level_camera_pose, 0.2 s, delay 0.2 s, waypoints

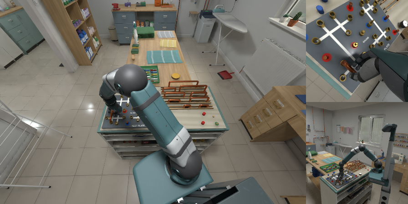R -297 705 458, -61 79 -5, 79 61 9, 19, tips 15 29 125, 24 64 125, 6 63 126. Base. Head -21 51. Camera 792, 0 78 62, 100 0 0
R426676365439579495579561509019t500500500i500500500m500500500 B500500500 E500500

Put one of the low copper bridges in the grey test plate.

R425676364440579494579561509006t501507498i499493499m500494500 E501498
